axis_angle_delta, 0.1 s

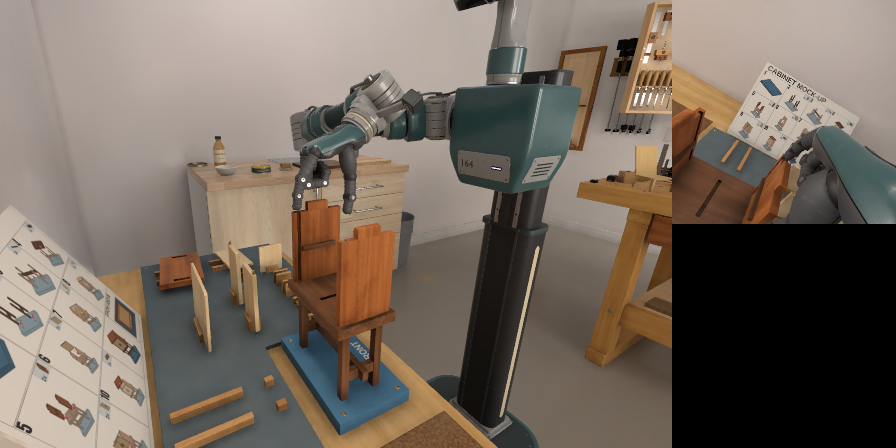R 526 40 268, 21 16 -97, 98 -3 21, 53, tips 15 0 124, 15 92 126, 6 44 67, -10 41 59, -22 41 53. Base. Camera 788 511 418, -49 -81 -32, -86 52 2

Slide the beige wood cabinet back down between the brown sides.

position: 0.0 0.0 0.0; gripper: 5.6; thumb: 0.0 -0.1 0.0; index: 0.0 0.2 0.0; middle: 0.0 0.0 0.5; ring: 0.0 0.0 0.4; little: 0.1 -0.1 0.3
base: 0.0 0.0 0.0
